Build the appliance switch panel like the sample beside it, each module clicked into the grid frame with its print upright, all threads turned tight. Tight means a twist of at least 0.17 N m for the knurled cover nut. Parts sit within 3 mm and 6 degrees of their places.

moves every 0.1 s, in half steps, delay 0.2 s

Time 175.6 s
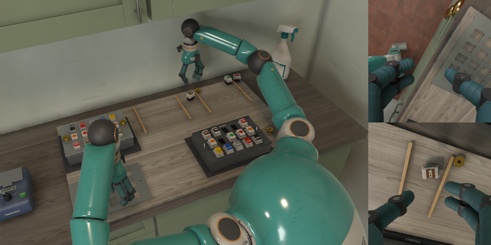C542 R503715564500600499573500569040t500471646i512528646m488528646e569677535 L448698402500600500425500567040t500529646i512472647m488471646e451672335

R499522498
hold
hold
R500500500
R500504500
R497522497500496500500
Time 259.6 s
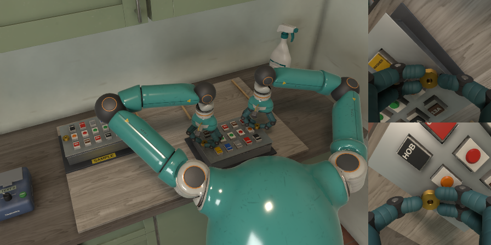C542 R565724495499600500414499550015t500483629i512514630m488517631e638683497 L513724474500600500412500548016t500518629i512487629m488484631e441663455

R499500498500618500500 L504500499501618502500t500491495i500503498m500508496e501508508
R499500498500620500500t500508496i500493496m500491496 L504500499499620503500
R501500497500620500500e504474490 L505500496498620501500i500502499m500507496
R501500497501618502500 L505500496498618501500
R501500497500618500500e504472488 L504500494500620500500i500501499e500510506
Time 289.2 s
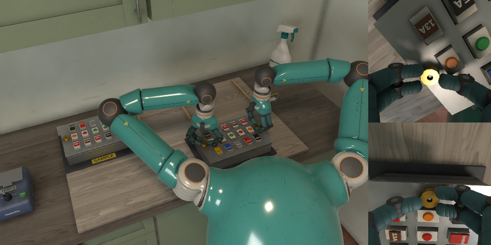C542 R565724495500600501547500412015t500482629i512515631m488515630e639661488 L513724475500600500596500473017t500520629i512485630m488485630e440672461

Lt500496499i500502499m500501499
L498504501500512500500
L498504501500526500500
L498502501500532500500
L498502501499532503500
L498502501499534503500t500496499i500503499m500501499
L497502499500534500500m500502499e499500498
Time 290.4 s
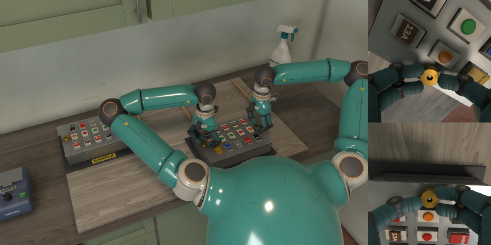C542 R565724495500600501547500412015t500482629i512515631m488515630e639661488 L514724475500600500580500440015t500518629i512486631m488486630e440673462

L498504501500514500500m500505497
L498504501500528500500t500492497i500507497m500506497
L498504501500534500500
L498504501501536502500
L498504501501538502500t500491496i500508496m500507497
L498504501500538500500
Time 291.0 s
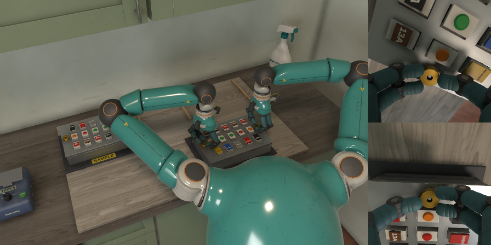C542 R565724495500600501547500412015t500482629i512515631m488515630e639661488 L514724475501600500568500427015t500518629i512486631m488486630e440674463

L498504501500538500500e499502498
L498504501500538500500t500489495i500510495m500508496
L498504501500526500500
Li500511494m500508495
L498504501501506502500t500488494
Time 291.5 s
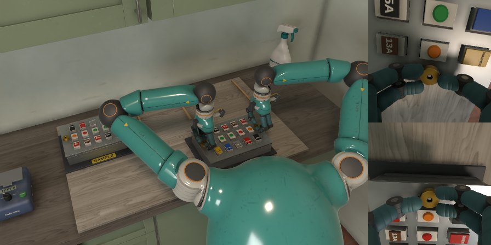C542 R565724495500600501547500412015t500482629i512515631m488515630e639661488 L513724475501600500542500409015t500518629i512485631m488486630e440675463

Li500512494m500509495
L500500500500500500500
Lt500487493i500513493m500510494
hold
hold
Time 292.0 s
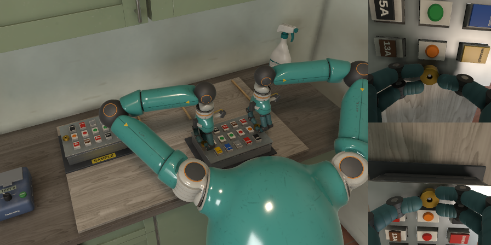C542 R565724495500600501547500412015t500482629i512515631m488515630e639661488 L513724475500600500541500409015t500518629i512485631m488486630e440675463

Rt500510496
R500500500500496500500t500505498i500495497m500495497 L498502501500498500500t500494497i500506497m500505497
R500500500500490500500t500499500i500501500m500501500 L499504503500494500500t500501500i500500501m500499500
R500498500t500498500i500502500m500502500 L498502501t500502500i500498500m500498500
R500492500t500499500i500501500m500501500 L498496501t500501500i500499500m500499500
R500480500t500498500i500502500m500502500 L500484500t500502500i500497500m500498500
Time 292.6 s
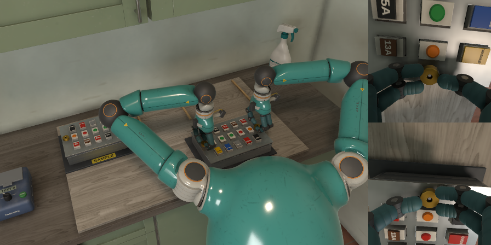C542 R565724495500600501551501414016t500482629i512515631m488515630e639661488 L513724475500600500544500410016t500519628i512485631m488486630e440675463

R500470500t500493500i500508500m500508500 L500470500t500504500i500494500m500494500
R499462498t500494500 L500462500t500506500i500492499m500491500
R499454498 L500454500t500505501
R500440500 L501442497
R500430500 L502434499t500501501
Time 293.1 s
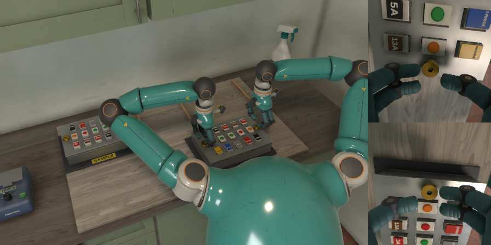C542 R565717495500600501551501414029t500476629i512522631m488522630e639658486 L513717475500600500543500410028t500524628i512478631m488479630e441673463

R499438498 L500442500e512476497
R499456498 L500458500e509480496
R500480500 L500480500
R500494500
L500500500
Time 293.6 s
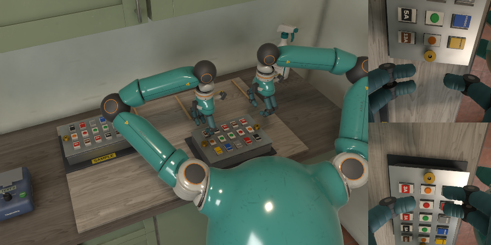C542 R565702495500600501551501414032t500475629i512524631m488523630e638654483 L513703475501600500544500410032t500525630i512476630m488476630e443668462

hold
hold
hold
hold
hold
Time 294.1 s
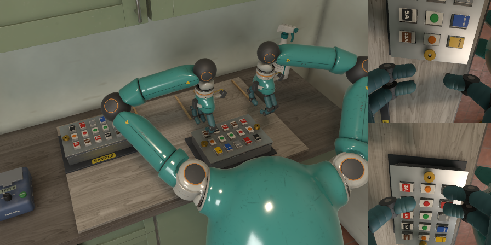C542 R565702495500600501551501414032t500475629i512524631m488524630e638654483 L513703475500600500544500410032t500525630i512476630m488476630e444668462

hold
hold
hold
hold
hold
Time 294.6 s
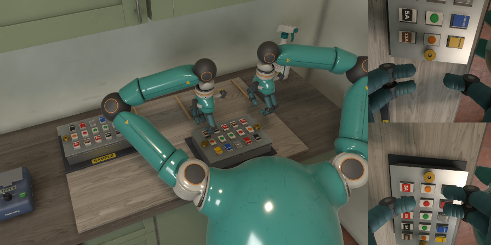C542 R565702495500600501551501414032t500475629i512524631m488524630e638654483 L513703475500600500543500410032t500525630i512476630m488476630e444668462

done
